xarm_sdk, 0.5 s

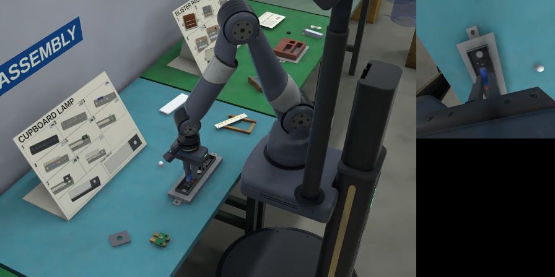R 320 188 52, 0 -7 -100, 100 -1 0, 13. Base. Camera -289 1272 1204, 35 -69 -63, -89 -45 0
arm.set_servo_cartesian([320.4, 188.4, 52.3, 180.0, 4.1, 89.4])
arm.set_gripper_position(99)
base.move(0.0, 0.0, 0.0)

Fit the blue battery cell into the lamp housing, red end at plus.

arm.set_servo_cartesian([321.8, 187.3, 51.1, 179.9, 4.0, 89.2])
arm.set_gripper_position(68)
base.move(-0.1, 0.0, 0.0)
